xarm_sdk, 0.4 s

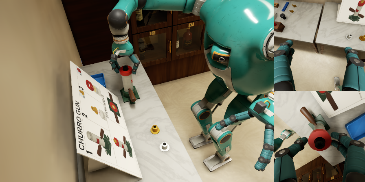R 557 -82 157, 0 0 -100, 74 -67 0, 59, tips 0 -39 146, 12 37 147, -12 37 147. L 392 423 182, 69 10 -72, 6 -100 -8, 126, tips 0 75 145, 12 -74 147, -12 -74 147. Base. Camera 733 627 711, -21 -69 -69, -93 37 -9
right.set_servo_cartesian([556.7, -81.7, 156.5, 179.9, 0.2, 48.0])
right.set_gripper_position(396)
right.move_thumb(0.0, -38.8, 145.7)
right.move_index(11.5, 36.9, 146.6)
right.move_middle(-11.5, 37.1, 146.7)
left.set_servo_cartesian([392.4, 422.7, 181.7, -173.8, -43.5, -0.7])
left.set_gripper_position(850)
left.move_thumb(0.0, 75.1, 145.4)
left.move_index(11.5, -74.1, 146.5)
left.move_middle(-11.5, -74.1, 146.5)
base.move(0.0, 0.0, 0.0)

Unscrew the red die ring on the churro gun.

right.set_servo_cartesian([556.7, -82.2, 155.9, 179.6, 0.2, 12.5])
right.set_gripper_position(326)
right.move_thumb(0.0, -33.8, 145.7)
right.move_index(11.5, 31.9, 146.6)
right.move_middle(-11.5, 32.2, 146.7)
left.set_servo_cartesian([392.5, 422.5, 181.9, -173.8, -43.5, -0.7])
